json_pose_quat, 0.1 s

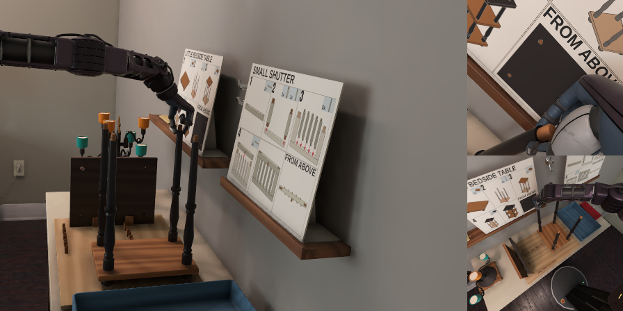R 676 6 411, 0 -1 -100, 100 9 0, 7, tips 11 24 104, 13 50 105, 6 37 59, -8 34 53, -18 33 48. Base. Camera 271 -1473 707, 36 91 -23, 93 -35 9
{"arm": {"position": [0.676, 0.006, 0.411], "rotation": [0.002, 0.676, 0.737, -0.005], "gripper": 0.007, "thumb": [0.011, 0.024, 0.104], "index": [0.013, 0.050, 0.105], "middle": [0.006, 0.037, 0.059], "ring": [-0.008, 0.034, 0.053], "little": [-0.018, 0.033, 0.048]}, "base": [0.000, 0.000, 0.000]}

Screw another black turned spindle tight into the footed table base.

{"arm": {"position": [0.676, 0.006, 0.413], "rotation": [0.004, 0.815, 0.580, -0.003], "gripper": 0.000, "thumb": [0.014, 0.036, 0.101], "index": [0.015, 0.037, 0.101], "middle": [0.006, 0.037, 0.056], "ring": [-0.009, 0.034, 0.051], "little": [-0.017, 0.034, 0.046]}}
